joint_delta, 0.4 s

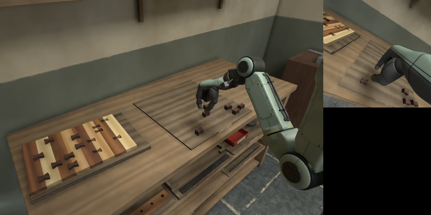R joints 30 -10 137 17 -89 -9, 449 -111 152, 8 13 -99, 97 -22 5, 9, tips 19 37 149, 21 76 151, 8 53 90, -13 48 79. Torso joints 689. Base. Camera 89 557 649, 56 -61 -56, -74 -67 0

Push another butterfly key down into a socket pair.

R500500500500500500499t500500500i500500500m500499500r500500500 T456 B500500500
